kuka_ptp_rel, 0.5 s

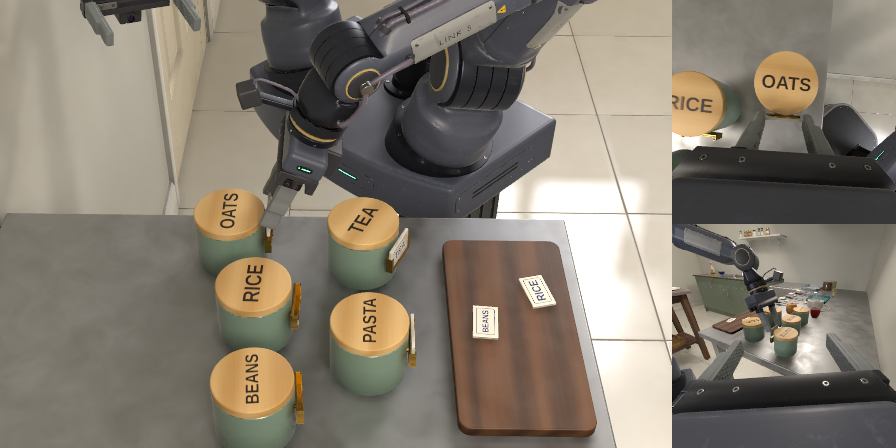R joints 4 8 -4 120 75 68 45, 411 -77 202, 28 95 -11, 96 -27 10, 110. L joints 55 15 64 108 -23 51 151, 452 204 94, 29 -29 -91, -70 -71 0, 49. Torso joints 447. Camera 1056 937 903, -52 -53 -67, -72 70 0

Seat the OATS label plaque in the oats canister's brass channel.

L: PTP_REL {A1 -0.71, A2 0.91, A3 -1.24, A4 1.16, A5 -1.23, A6 -1.71, A7 0.56}
L: GRIP(39.1)
